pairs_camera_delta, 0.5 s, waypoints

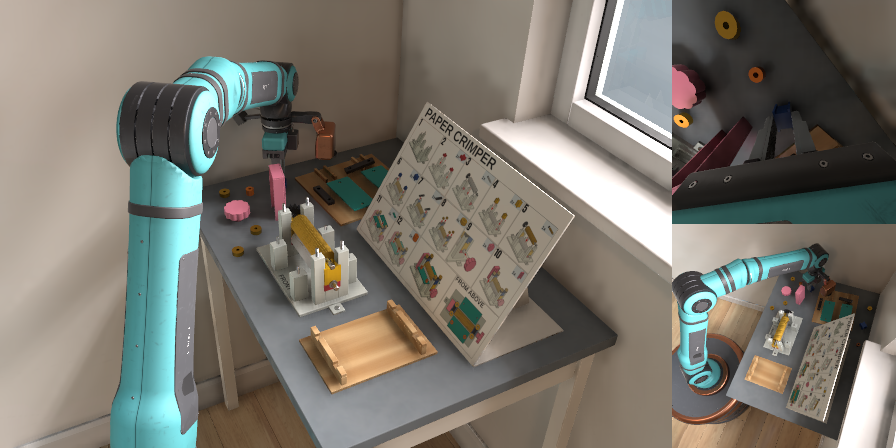R -128 -104 1597, -1 85 53, 10 -53 85, 23. Camera 903, 0 -80 -60

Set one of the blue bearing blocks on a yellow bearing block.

position x=+0 y=-42 z=-44 rotation rx=-0.3 ry=-0.1 rz=-0.1 grip=-23
